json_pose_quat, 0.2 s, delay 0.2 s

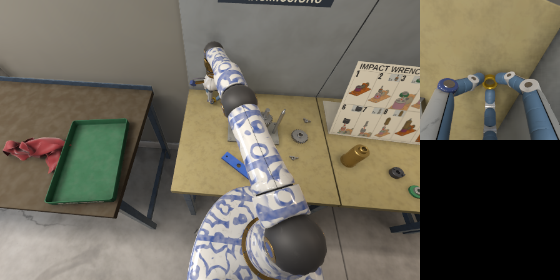R 674 223 709, 0 -1 -100, 98 -20 0, 22, tips 0 -19 147, 16 9 147, -17 10 147. Base. Camera 7 159 1454, 50 6 -86, 12 -99 0
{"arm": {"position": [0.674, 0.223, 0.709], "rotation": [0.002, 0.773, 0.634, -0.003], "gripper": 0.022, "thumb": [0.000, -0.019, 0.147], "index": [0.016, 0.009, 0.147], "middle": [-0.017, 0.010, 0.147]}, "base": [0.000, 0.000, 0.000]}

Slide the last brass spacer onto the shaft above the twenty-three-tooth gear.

{"arm": {"position": [0.672, 0.220, 0.728], "gripper": 0.006, "thumb": [0.000, -0.012, 0.144], "index": [0.008, 0.005, 0.143], "middle": [-0.007, 0.004, 0.143]}}
